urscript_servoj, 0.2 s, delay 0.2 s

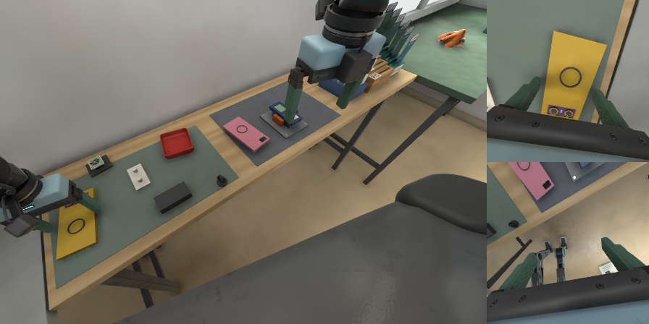R joints 2 134 40 118 126 -75 49, 423 -264 227, 0 0 -100, 0 -100 0, 110. L joints 129 56 -111 109 -90 76 60, 486 294 26, 0 0 -100, -12 99 0, 90. Torso joints 362. Base. Camera 199 -26 452, 56 -21 -80, -36 -93 0
servoj([0.0394, 2.3447, 0.6928, 2.0674, 2.1906, -1.3099, 0.8621]) # right
rq_move(0) # right
servoj([2.2476, 0.9720, -1.9339, 1.9057, -1.5716, 1.3210, 1.0415]) # left
rq_move(47) # left
set_torso([0.362])
set_base([0.000, 0.000, 0.0000])

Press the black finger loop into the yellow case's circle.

servoj([0.0386, 2.3444, 0.6923, 2.0668, 2.1902, -1.3097, 0.8613]) # right
servoj([2.3190, 0.8718, -1.8711, 1.9409, -1.4843, 1.4037, 1.2795]) # left
